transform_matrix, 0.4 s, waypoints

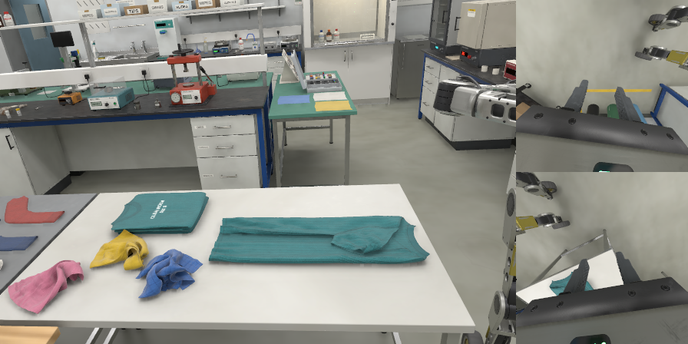R 476 -238 1102, 0 0 -100, 100 1 0, 50. L 496 212 1102, 0 0 -100, -100 -1 0, 50. Base. Camera 1293 -566 1571, -84 -33 -42, -33 94 -8
right matrix: -0.008 1.000 -0.003 0.476 1.000 0.008 0.000 -0.238 0.000 -0.003 -1.000 1.102; gripper: 0.050
left matrix: 0.007 -1.000 0.002 0.496 -1.000 -0.007 0.001 0.212 -0.001 -0.002 -1.000 1.102; gripper: 0.050
base: 0.000 0.000 0.000

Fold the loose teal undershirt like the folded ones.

right matrix: -0.008 1.000 -0.008 0.477 1.000 0.008 -0.002 -0.238 -0.002 -0.008 -1.000 1.102
left matrix: 0.009 -1.000 -0.001 0.496 -1.000 -0.009 0.004 0.212 -0.004 0.001 -1.000 1.102
base: 0.017 -0.002 -0.206
